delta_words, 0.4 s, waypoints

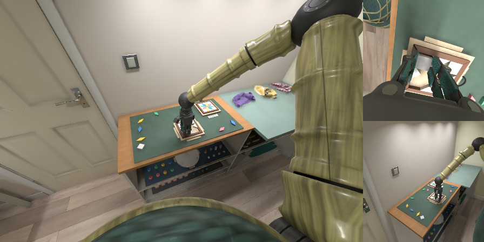R 27 582 537, 0 100 0, -35 0 94, 33. Base. Camera 642, 0 68 73, 100 0 0

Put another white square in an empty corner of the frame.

R left 1 down 5 near 1 tipaway 0 close 5 B500500500
